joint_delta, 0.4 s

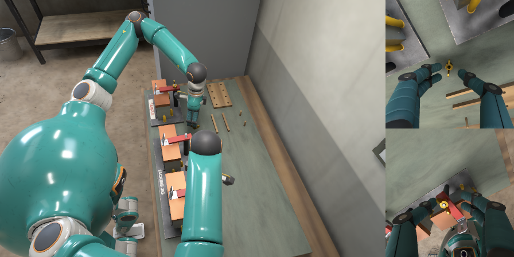R joints 133 63 -78 114 -64 91 15, 414 -92 165, -1 1 -100, -42 -91 -1, 44, tips 0 -32 146, 12 29 146, -12 29 147. L joints 135 88 -107 119 -71 74 121, 439 261 61, -2 -5 -100, 38 92 -6, 30, tips 0 24 145, 12 -23 147, -12 -23 147. Torso joints 389. Base. Camera 350 -397 854, 8 61 -79, 99 -11 1

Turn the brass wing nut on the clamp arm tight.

R490552509537503506488499t500501500i500500500m500500500 L500500500500500500500501t500500500i500499500m500500500 B500500500
